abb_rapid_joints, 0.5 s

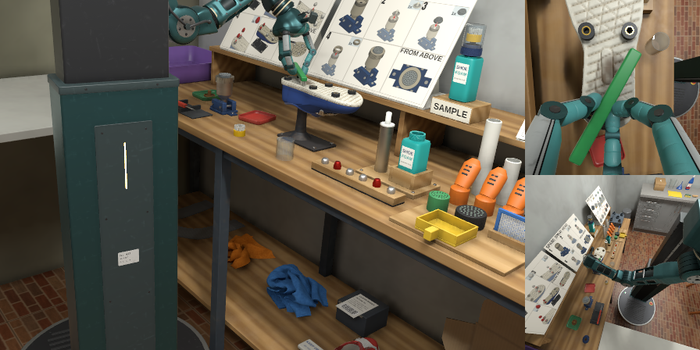R joints 83 36 82 -35 -81 -164, 36 -533 184, -34 2 -94, 36 93 -11, 8, tips 0 -23 155, 6 4 148, -5 3 149. Torso joints 741. Base. Camera -1240 322 504, 79 -48 -38, -50 -87 6
MoveAbsJ [82.7,35.9,82.3,-34.7,-81.4,-164.0], vmax, fine, tool0;
g_MoveTo 7.9;
Set_thumb [0.0,-23.3,154.5];
Set_index [6.3,3.6,148.1];
Set_middle [-5.4,3.1,148.9];
Set_torso [741.0];
Set_base [0.0,0.0,0.0];

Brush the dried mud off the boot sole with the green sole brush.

MoveAbsJ [84.8,41.3,71.7,-34.2,-75.7,-162.2], vmax, fine, tool0;
g_MoveTo 0.0;
Set_thumb [0.0,3.0,142.3];
Set_index [-10.6,-6.3,135.5];
Set_middle [11.2,-6.6,136.2];
